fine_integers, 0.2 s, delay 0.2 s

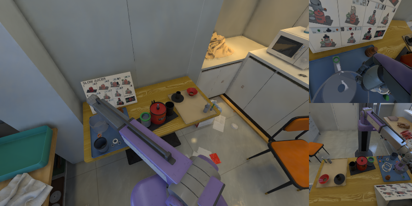R 731 321 818, -21 34 -92, 49 -77 -40, 0, tips 16 43 121, 23 56 121, 6 54 122, -9 29 69, -17 30 59. Base. Head -20 49. Camera 30 145 1671, 62 -23 -75, -35 -94 0
73087,32141,81795,-26294,-7657,1562,0,1621,4273,12055,2314,5629,12102,640,5418,12181,-852,2863,6912,-1672,2979,5924,0,0,0,-3529,8521

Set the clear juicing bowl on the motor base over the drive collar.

72882,31206,88497,-26105,-8194,1795,0,2123,7676,9655,2045,4217,11530,418,3429,10980,-844,2853,6381,-1604,3030,5834,10,10,-3,-3527,8521
